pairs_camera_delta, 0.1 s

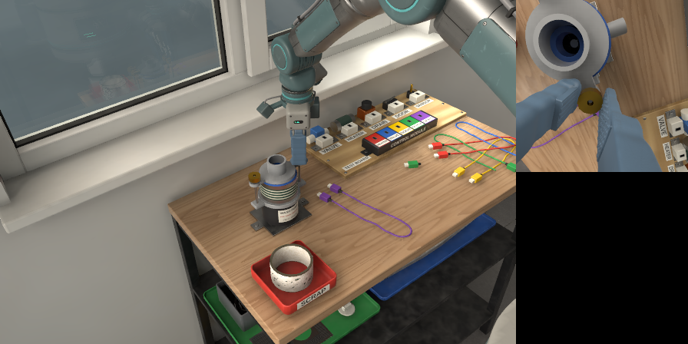R 92 -47 1086, 7 74 66, 3 -67 74, 25. Camera 783, -8 -79 -61

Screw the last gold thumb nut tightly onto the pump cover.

position x=+8 y=+0 z=-2 rotation rx=+2.2 ry=+23.6 rz=+17.6 grip=-25
